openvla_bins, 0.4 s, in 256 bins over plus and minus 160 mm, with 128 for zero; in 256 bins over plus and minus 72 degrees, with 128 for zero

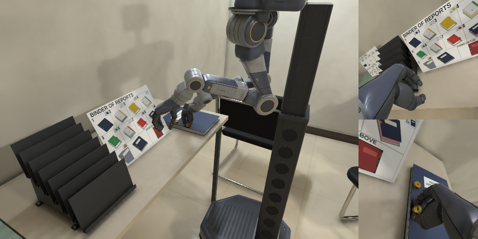R 49 28 1442, 1 89 46, -62 -35 70, 15, tips 13 33 123, 22 62 125, 4 64 125, -13 60 121, -28 62 110. L -54 28 1018, 1 88 47, 98 8 -17, 20, tips 15 -29 124, 21 -64 126, 4 -64 125, -12 -65 122, -28 -67 109. Base. Camera 739, -1 -88 -47

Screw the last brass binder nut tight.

128 127 128 129 140 134 1 129 129 127 128 128 128 128 128 128 128 128 128 128 128 128 128 128 128 128 128 128 52 128 128 128 128 128 128 128 128 128 128 128 128 128 128 128 128 128 128
